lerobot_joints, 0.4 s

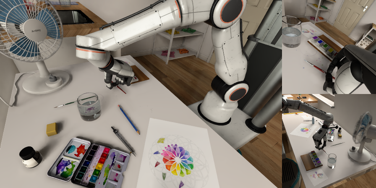R joints 20 25 88 -66 114 115, 498 -300 15, 5 -18 -98, -96 -29 1, 0, tips 24 56 155, 27 77 156, 9 64 89, -15 61 80, -31 57 75. Torso joints 241. Base. Camera 686 247 436, -41 -66 -63, -87 48 7
{"j1.pos": 19.7, "j2.pos": 25.4, "j3.pos": 87.9, "j4.pos": -66.4, "j5.pos": 114.2, "j6.pos": 114.7, "grip.pos": 0, "thumb_x.pos": 24.0, "thumb_y.pos": 55.8, "thumb_z.pos": 155.0, "index_x.pos": 26.7, "index_y.pos": 76.8, "index_z.pos": 156.0, "middle_x.pos": 9.4, "middle_y.pos": 64.2, "middle_z.pos": 88.9, "ring_x.pos": -14.7, "ring_y.pos": 61.3, "ring_z.pos": 79.9, "little_x.pos": -31.5, "little_y.pos": 56.5, "little_z.pos": 74.6, "t1.pos": 241.0, "forward.pos": 0.0, "left.pos": 0.0, "turn_left.pos": 0.0}

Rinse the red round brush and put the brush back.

{"j1.pos": 19.5, "j2.pos": 25.9, "j3.pos": 87.8, "j4.pos": -66.1, "j5.pos": 113.8, "j6.pos": 116.0, "grip.pos": 0, "thumb_x.pos": 25.6, "thumb_y.pos": 61.1, "thumb_z.pos": 152.0, "index_x.pos": 27.6, "index_y.pos": 71.8, "index_z.pos": 153.3, "middle_x.pos": 9.4, "middle_y.pos": 64.2, "middle_z.pos": 88.9, "ring_x.pos": -14.1, "ring_y.pos": 61.3, "ring_z.pos": 80.1, "little_x.pos": -30.6, "little_y.pos": 56.5, "little_z.pos": 74.9, "t1.pos": 241.0, "forward.pos": -0.1, "left.pos": 0.1, "turn_left.pos": 0.0}
